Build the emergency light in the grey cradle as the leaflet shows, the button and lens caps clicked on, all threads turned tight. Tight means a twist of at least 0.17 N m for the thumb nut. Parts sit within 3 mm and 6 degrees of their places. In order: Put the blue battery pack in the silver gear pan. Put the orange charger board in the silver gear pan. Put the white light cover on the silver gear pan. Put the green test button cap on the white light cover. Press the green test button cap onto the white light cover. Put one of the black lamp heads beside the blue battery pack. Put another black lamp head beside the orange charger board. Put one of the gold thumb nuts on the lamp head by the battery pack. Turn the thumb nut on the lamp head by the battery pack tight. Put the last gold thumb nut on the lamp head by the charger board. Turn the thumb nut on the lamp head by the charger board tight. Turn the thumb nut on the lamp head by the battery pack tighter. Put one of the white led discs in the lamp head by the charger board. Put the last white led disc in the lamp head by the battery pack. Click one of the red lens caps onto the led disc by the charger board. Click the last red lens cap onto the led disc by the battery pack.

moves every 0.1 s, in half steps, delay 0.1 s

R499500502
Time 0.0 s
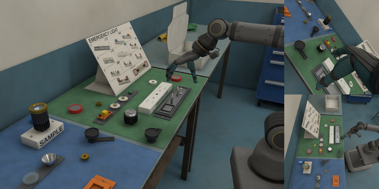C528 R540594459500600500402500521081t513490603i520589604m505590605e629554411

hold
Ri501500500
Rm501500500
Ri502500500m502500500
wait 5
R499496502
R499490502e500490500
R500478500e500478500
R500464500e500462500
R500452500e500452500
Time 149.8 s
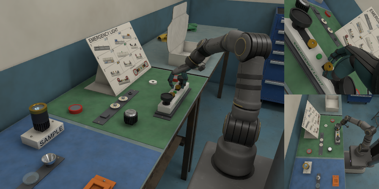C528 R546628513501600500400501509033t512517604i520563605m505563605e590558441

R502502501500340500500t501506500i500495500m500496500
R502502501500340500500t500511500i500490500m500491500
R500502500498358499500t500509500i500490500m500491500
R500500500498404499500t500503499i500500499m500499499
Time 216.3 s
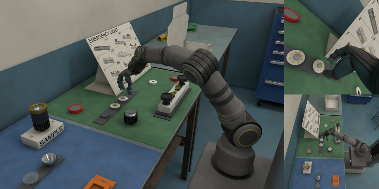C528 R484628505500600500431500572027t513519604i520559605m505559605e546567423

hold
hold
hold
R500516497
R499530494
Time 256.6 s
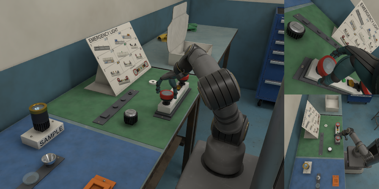C528 R530620481501600498425502566070t513498604i520580605m506582605e550569389

R499500502
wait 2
R499466502t500496500i500504500m500504500
R499430502t500494500i500506500m500506500
R503394500
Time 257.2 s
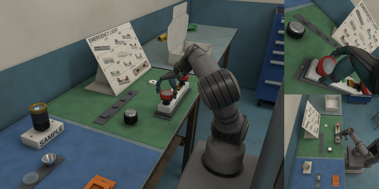C528 R530620481501600498425502566069t513499604i520580605m506580605e550569389

R507378498
R511380496
R512394494
R511428496
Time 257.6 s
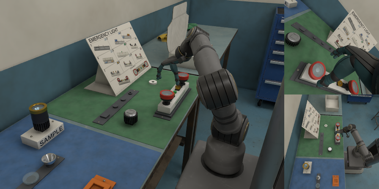C528 R530602480501600498425502566079t513493604i521585605m506585605e549569389

hold
R503486500
hold
hold
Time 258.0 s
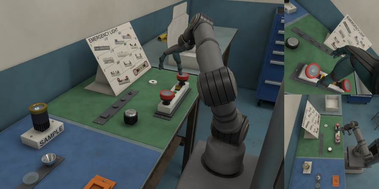C528 R532593480501600498425502566079t513493604i521585605m506585605e550568391

hold
hold
hold
hold
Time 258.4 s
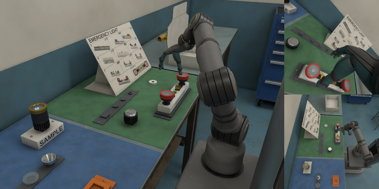C528 R532593480501600498425502566079t513493604i521585605m506585605e550568391

hold
hold
hold
hold
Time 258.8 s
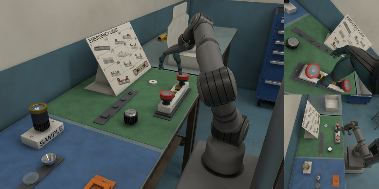C528 R532593480501600498425502566079t513493604i521585605m506585605e550568391

done
